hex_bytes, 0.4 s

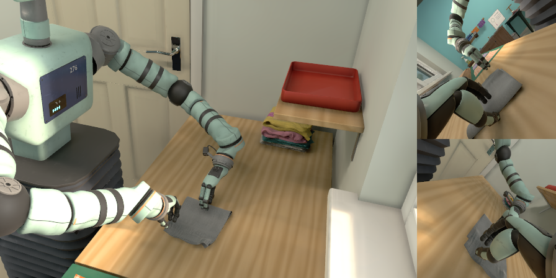R -90 679 688, 8 99 9, 44 -12 89, 14, tips 12 26 104, 18 52 105, 3 53 105. L 13 704 793, -10 96 -26, 40 28 88, 29, tips 13 -19 105, 18 -61 105, 4 -60 105. Base. Camera 723, 1 52 86, 100 -2 0

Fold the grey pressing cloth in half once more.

82B67B61382D7CCACBBB47FF7DD8028018237FF8008268018008008008008008009DA800800800800800800800800800800800800
